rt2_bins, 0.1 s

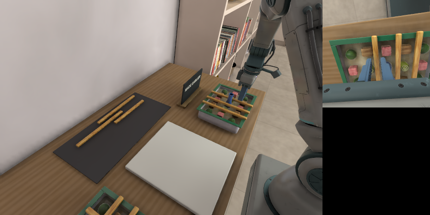R 284 -385 86, 0 0 -100, 9 100 0, 19. Base. Camera 278 387 537, 37 -70 -62, -87 -49 4

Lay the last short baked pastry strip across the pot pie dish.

0 135 132 141 128 128 133 199 128 128 128
